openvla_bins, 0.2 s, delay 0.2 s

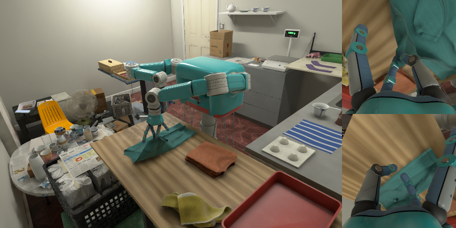R -53 -31 1431, 6 88 47, 62 33 -71, 14, tips 0 -14 123, 96 0 108, 0 14 123, -91 0 113. L -78 111 1113, 1 91 41, -69 -29 66, 0, tips 0 7 126, 75 0 122, 0 -5 127, -85 0 117. Base. Camera 760, -7 -88 -46

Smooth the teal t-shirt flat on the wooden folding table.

128 128 128 128 128 128 29 128 128 128 128 128 128 128 128 128 128 128 128 116 125 140 127 131 131 0 128 128 128 128 128 128 128 128 128 128 128 128 128 128 128
